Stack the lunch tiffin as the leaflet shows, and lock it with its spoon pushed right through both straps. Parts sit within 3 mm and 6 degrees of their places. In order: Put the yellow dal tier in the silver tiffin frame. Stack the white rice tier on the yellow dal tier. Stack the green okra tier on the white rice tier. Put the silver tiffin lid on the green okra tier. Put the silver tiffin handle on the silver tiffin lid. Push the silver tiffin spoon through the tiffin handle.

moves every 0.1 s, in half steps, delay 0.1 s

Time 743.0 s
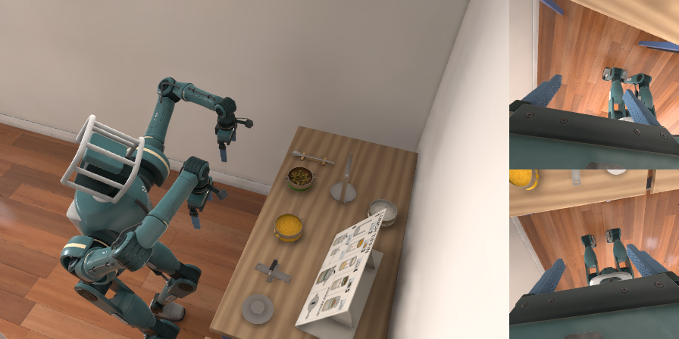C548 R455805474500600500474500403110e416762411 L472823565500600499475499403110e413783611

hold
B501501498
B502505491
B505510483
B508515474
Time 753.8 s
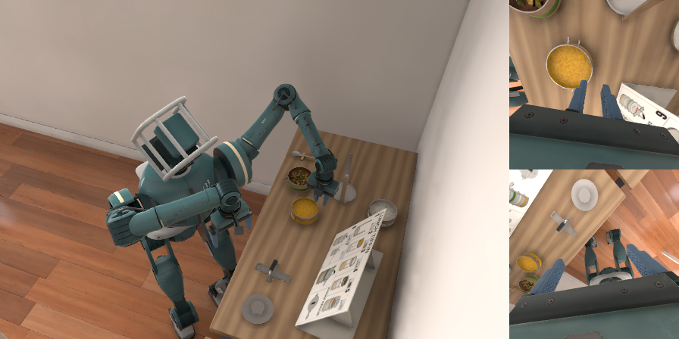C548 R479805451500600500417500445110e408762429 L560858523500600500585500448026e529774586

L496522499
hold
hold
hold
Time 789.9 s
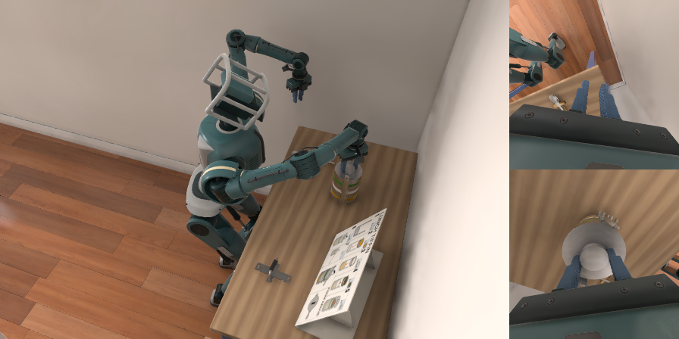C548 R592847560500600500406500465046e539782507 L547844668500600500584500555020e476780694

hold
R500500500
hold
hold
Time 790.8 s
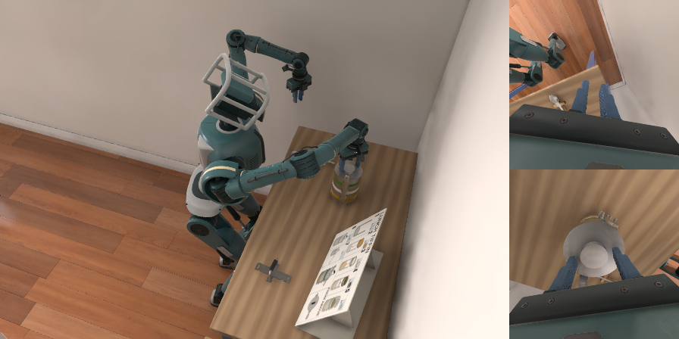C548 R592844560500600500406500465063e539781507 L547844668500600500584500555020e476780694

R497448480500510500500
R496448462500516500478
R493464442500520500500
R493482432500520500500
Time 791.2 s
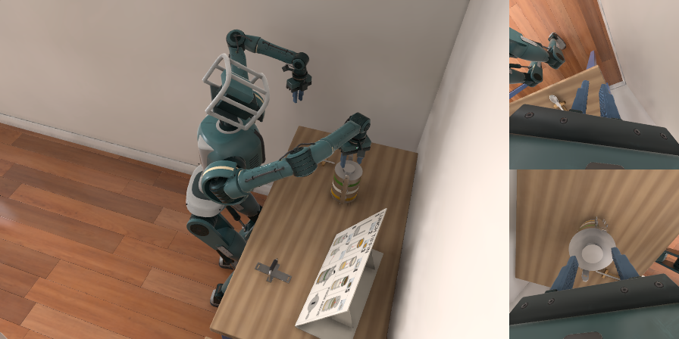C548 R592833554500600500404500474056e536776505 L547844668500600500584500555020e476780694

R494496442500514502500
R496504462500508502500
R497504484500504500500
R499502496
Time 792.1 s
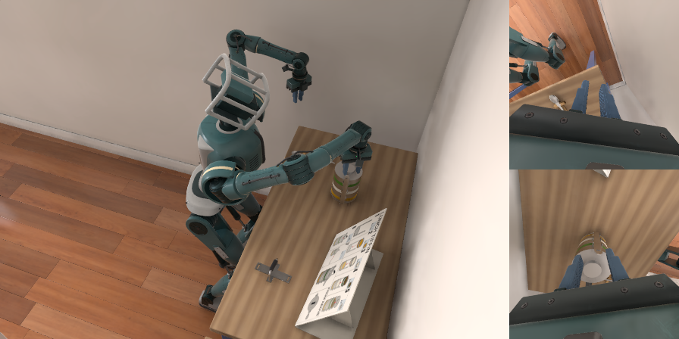C548 R590833543500600500401500483041e531774493 L547844667500600500584500555020e476780693

B479484467
R497498496 B471478456
B465474448
B461471442
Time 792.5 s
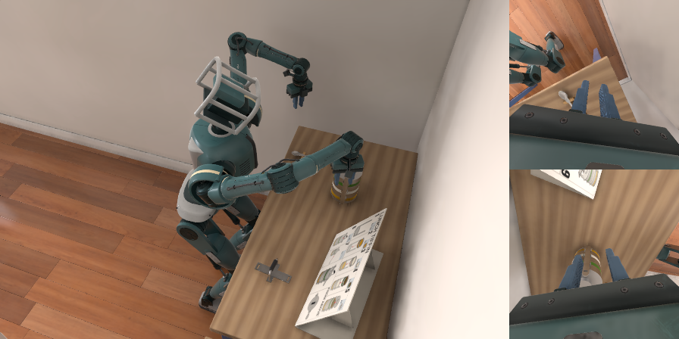C548 R575833523500600500400500494041e507774479 L546844652500600500589500545020e479780684

B460470438
B460470438
B462472442
B466475449
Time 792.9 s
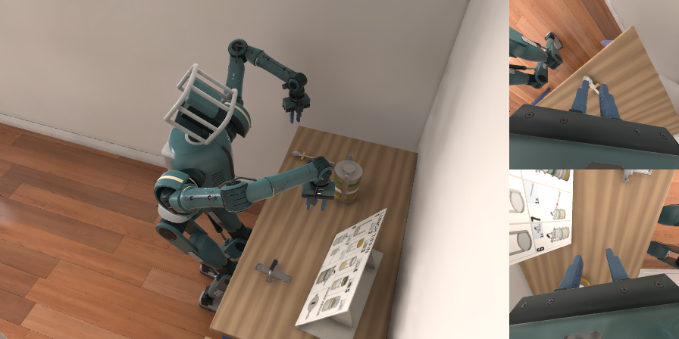C548 R544833493500600501401500513041e469774462 L540844625500600500596500527020e480780669

B473480458
B481485470
B489491483
hold
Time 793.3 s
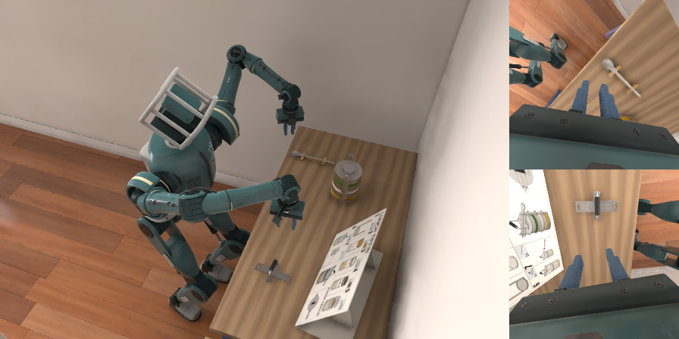C548 R522833478500600501403500525041e448774457 L533844609500600500599500516020e479780662

hold
hold
hold
hold
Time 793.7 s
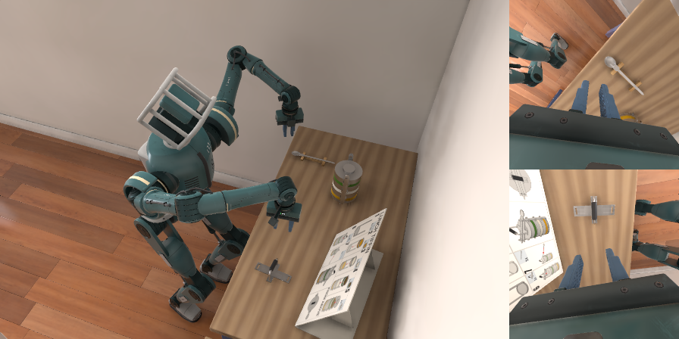C548 R522833478500600500403500525041e449774457 L533844609500600500599500516020e479780662

hold
hold
R495508493500502500500
R489520482500506500500
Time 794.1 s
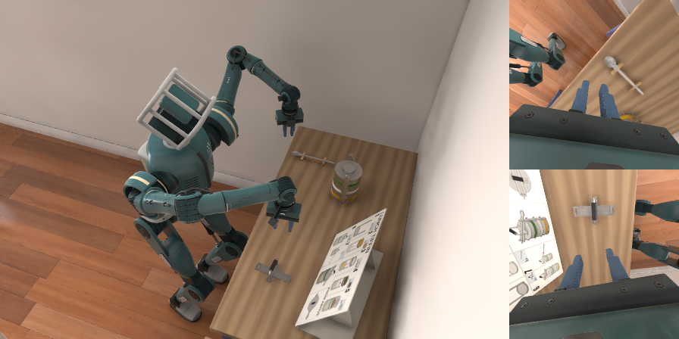C548 R521833477500600500403500526041e448774456 L533844609500600500599500516020e479780662

R481538469500510500500
R475556462500512500500
R475568460500514500500
R478576463500514500500
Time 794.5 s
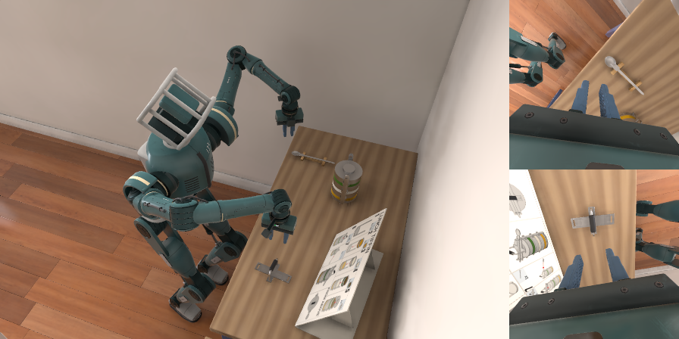C548 R517843470500600500406500533041e445776451 L533844609500600500599500516020e479780662

R481578469500514500500e492522477
R484574474500512500500
R489554482500508500500
R494536489500506500500
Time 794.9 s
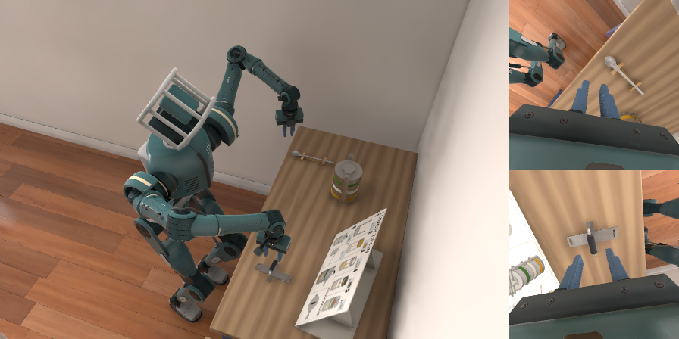C548 R512860463500600501409500542041e443782445 L533844609500600500599500516020e479780662

R497518496
hold
hold
R504512501
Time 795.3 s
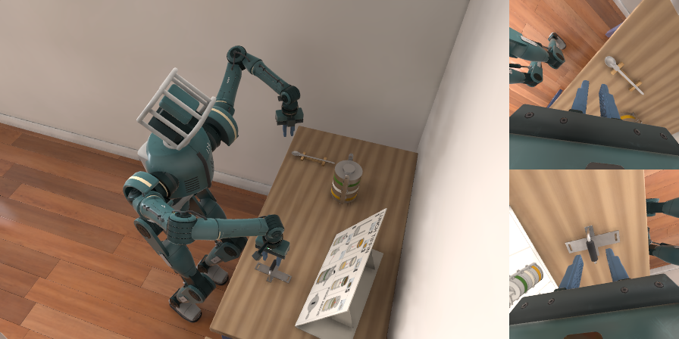C548 R512863463500600501410500543041e443783444 L533844609500600500599500516020e479780662

R509528503
R509542503
R507548503
R502544502e511528494
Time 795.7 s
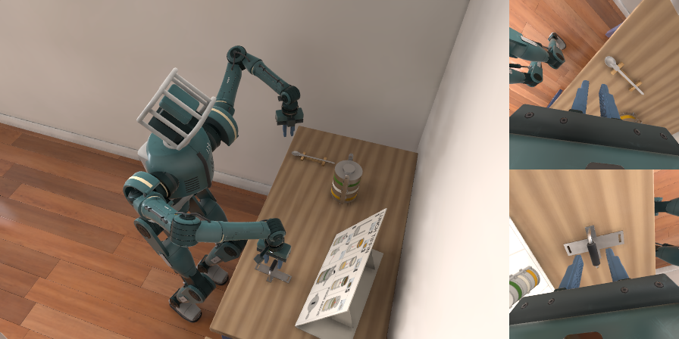C548 R513871464500600501410500543041e446787444 L533844609500600500599500516020e479780662

R500530500e504528489
R500514500
hold
hold
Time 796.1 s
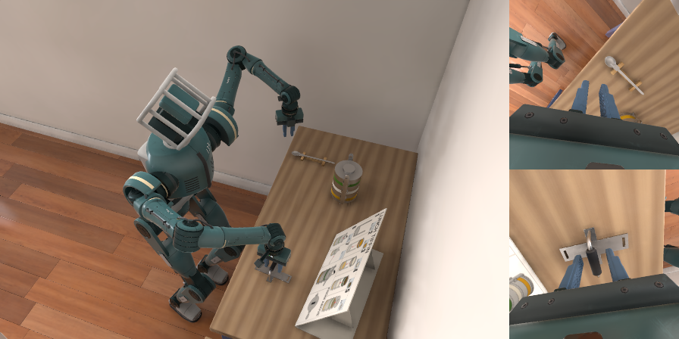C548 R513875464500600501410500543041e447791443 L533844609500600500599500516020e479780662

R500500500500500500460
R500500500500500500460
R500500500500500500460
R500500500500500500467
hold
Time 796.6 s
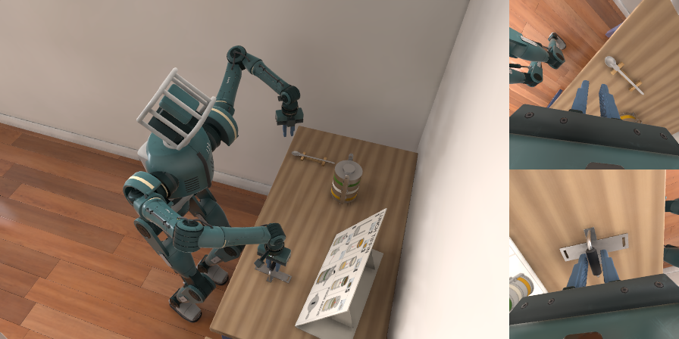C548 R513875464500600501410500543016e447791443 L533844609500600500599500516020e479780662

hold
hold
hold
R500490500500498500500
R499474496500494500500
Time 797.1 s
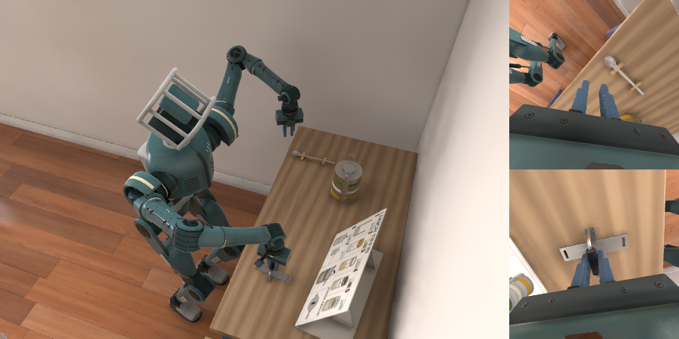C548 R513875464500600501410500543015e446791443 L533844609500600500599500516020e479780662

R500446488500488500500
R499422480500482500500
R497408472500476500500
R496400464500470500500
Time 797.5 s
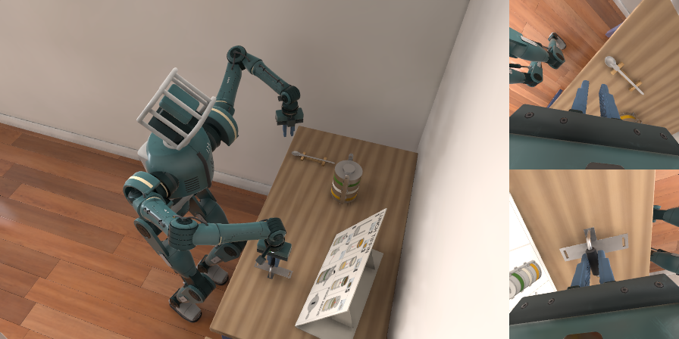C548 R513859459500600500405500530015e442786442 L533844609500600500599500516020e479780662

R497400458500468500500
R496402454500468500500e480472503
R497406448500468500500e485476505
R496410440500468500500e490484504
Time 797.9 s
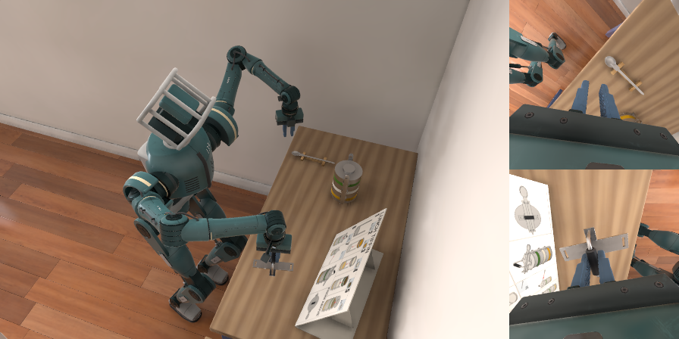C548 R513839450500600501400500509015e438781441 L533844609500600500599500516020e479780662

R495418432500468500500e497488505
R496426430500468500500e506492509
R495444436500472500500
R497462448498478500500
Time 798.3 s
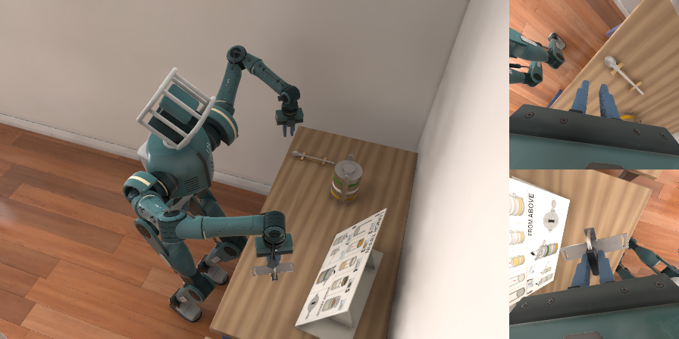C548 R511821434500600501402500483015e438779443 L533844609500600500599500516020e479780662

R499482470498486500500
hold
R500500500
hold
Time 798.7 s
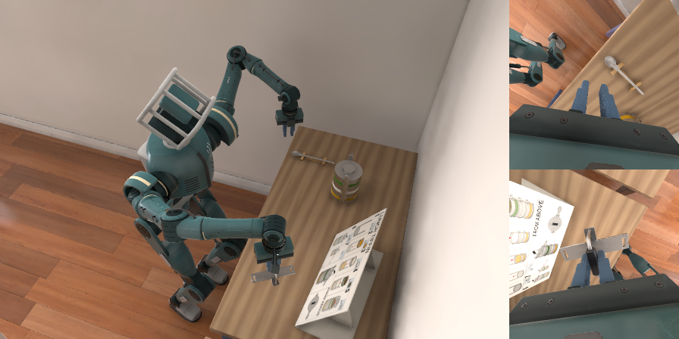C548 R511818430500600501403500477015e439779444 L533844609500600500599500516020e479780662

B500500501
B501502506
B502504515
B502506525
B502509535
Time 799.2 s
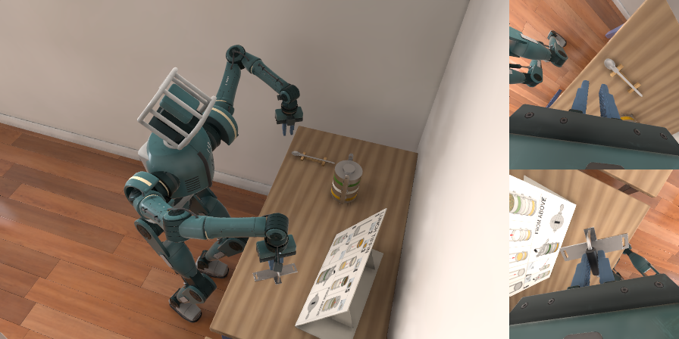C548 R516818433500600501404500474015e445779446 L532844613500600500598500519020e476780665

B503512545
B504514554
B505515561
B505516567
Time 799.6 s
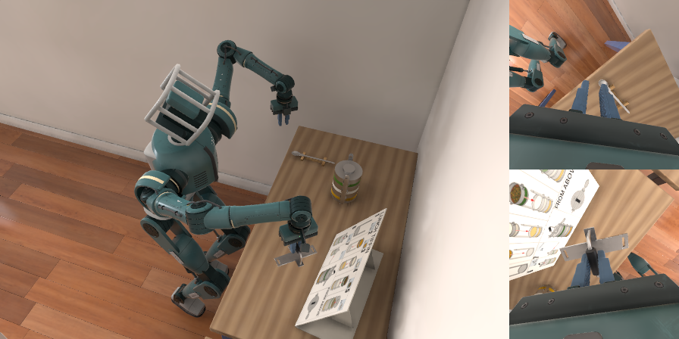C548 R537818453499600501408500460015e467779456 L526844633500600500594500533020e462780677

B505518571
B505519574
B505520577
B505519578
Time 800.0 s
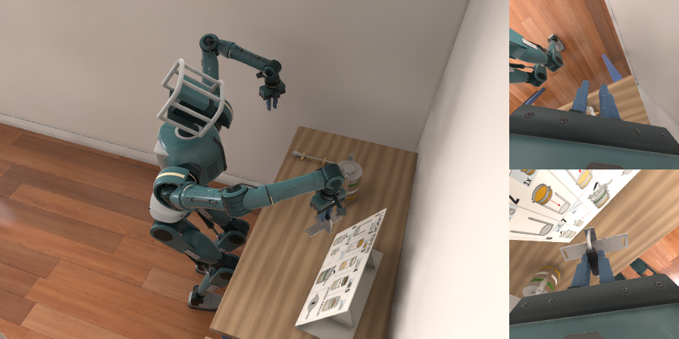C548 R563818488499600500420500440015e494779475 L512844661500600500585500553020e438780690

B505519576
B505518573
B505518569
B505516564
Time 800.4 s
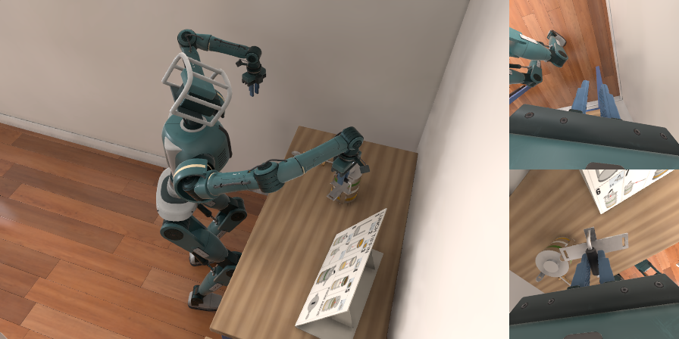C548 R578818525499600500434499425015e511779494 L493844684500600500572500570020e419780696

B504514557
B504512549
B503510541
B502508532
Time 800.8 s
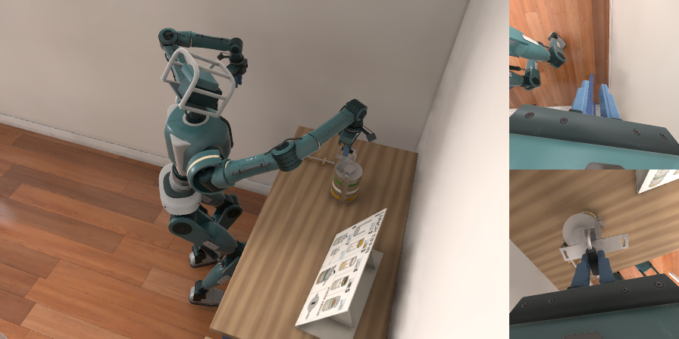C548 R586818561499600500450500414015e527779521 L472844701500600500557500582020e395780698

B502505521
B501503510
hold
hold
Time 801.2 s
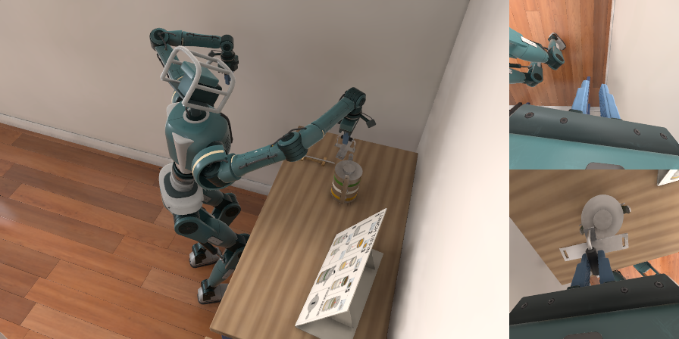C548 R587818572499600500455500411015e530779526 L465844705500600500552500585020e390780698

hold
hold
R502500500
R507504491500494500500
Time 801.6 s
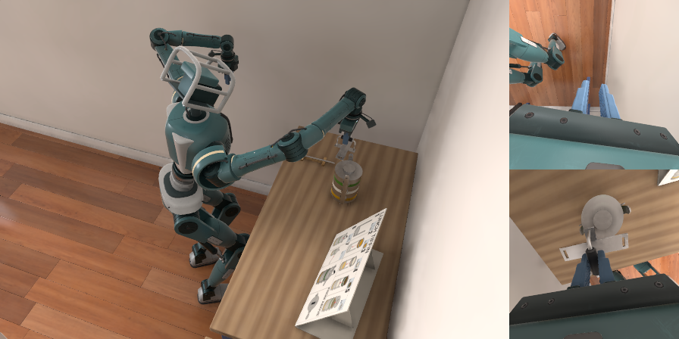C548 R587818572499600500454500411015e530779526 L465844705500600500552500585020e390780698

R515510479500488500500
R529522467500482500500
R536534458500476500500
R529536465500478500500
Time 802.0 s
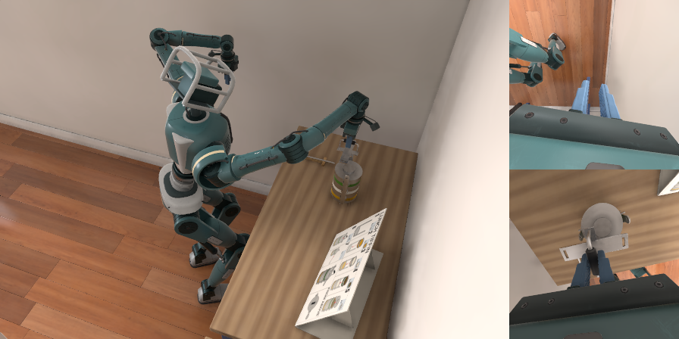C548 R592822566499600500465500406015e532783524 L465844705500600500552500585020e390780698

R518526477500484500500
R509514490
R502504498500498498500
R500500500
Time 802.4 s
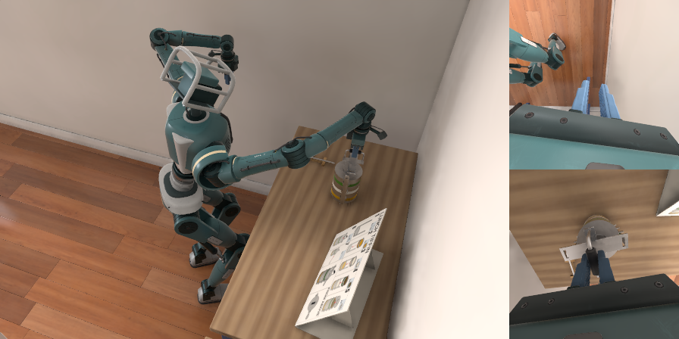C548 R595827562499600500474500403015e533785523 L465844705500600500552500585020e390780698

hold
hold
R496500499
R493500497
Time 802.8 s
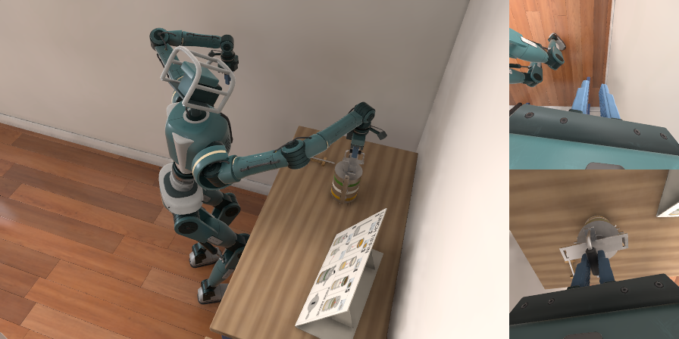C548 R595827562500600500474500403015e532785523 L465844705500600500552500585020e390780698

R491500495
R491502493
R489502494
R491504495
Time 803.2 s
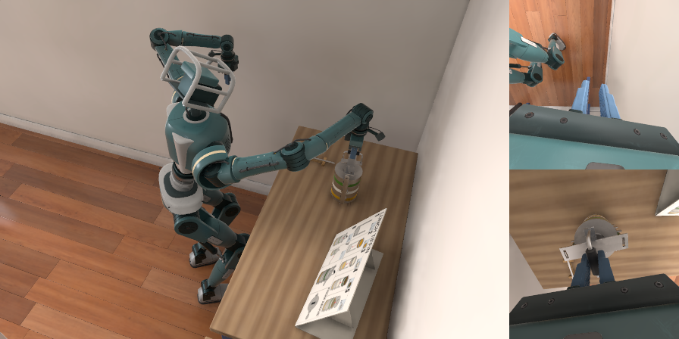C548 R593828561500600500474500403015e532784520 L465844705500600500552500585020e390780698

R493506497
R496508499500502502500
R498510498
R500512500500500500500
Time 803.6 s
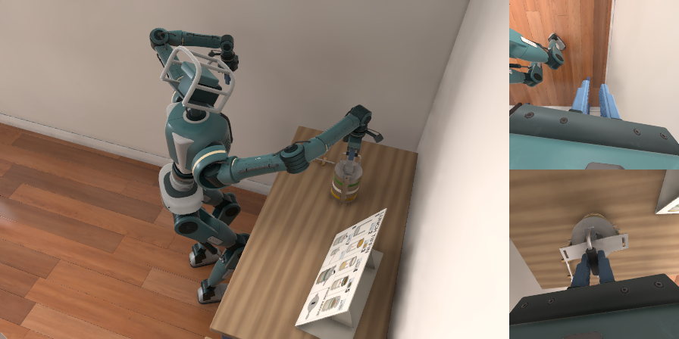C548 R592829560499600500473500404015e531785517 L465844705500600500552500585020e390780698

R500510500
R500510500
R500510500
R500510500
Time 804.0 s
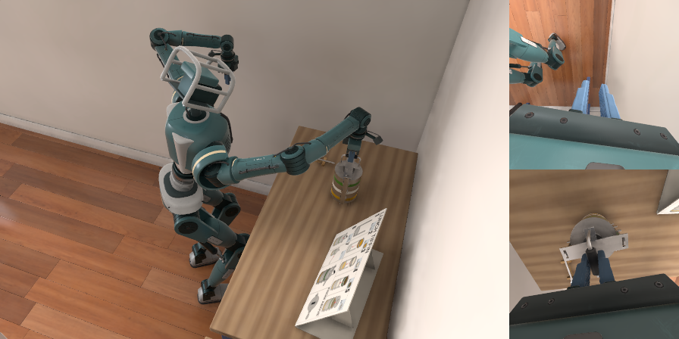C548 R592832560499600500474500404015e532786516 L465844705500600500552500585020e390780698

R500510500
R500510500
R500510500
R500510500
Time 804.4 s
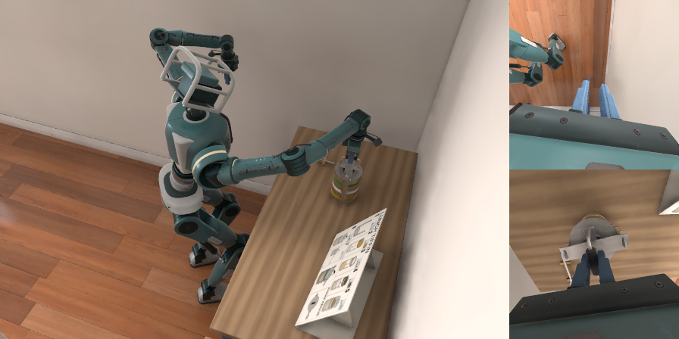C548 R592835560499600500474500404015e532787516 L465844705500600500552500585020e390780698

R500508500
R500504500
hold
hold
R500504500500500500519
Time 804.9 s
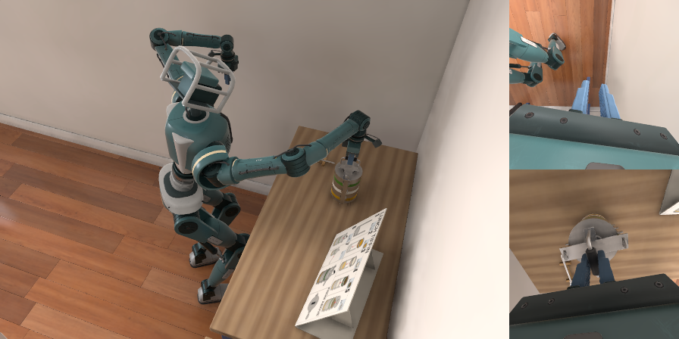C548 R592835560499600500474500404015e532787515 L465844705500600500552500585020e390780698

hold
hold
hold
R500498500
